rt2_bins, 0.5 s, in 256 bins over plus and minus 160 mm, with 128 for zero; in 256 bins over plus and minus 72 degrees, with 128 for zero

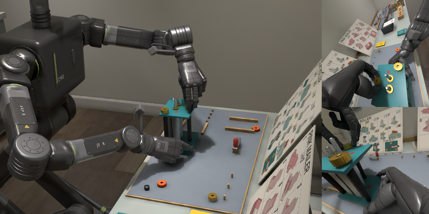R 489 -47 26, -1 77 -64, 100 1 0, 67, tips 15 -8 124, 15 101 125, 6 45 63, -10 43 56, -22 42 51. L 522 7 169, 0 0 -100, -58 81 0, 16, tips 16 -32 124, 23 -64 126, 6 -61 125, -10 -43 56, -22 -42 50. Base. Camera 895 -1253 821, -31 84 -45, 94 32 -6

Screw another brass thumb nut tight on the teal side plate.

0 128 128 128 128 128 128 118 128 128 128 128 128 128 128 128 128 128 128 128 128 128 128 129 128 128 128 128 101 254 127 127 127 128 128 128 128 127 128 128 128 128 128 128 128 128 128 128
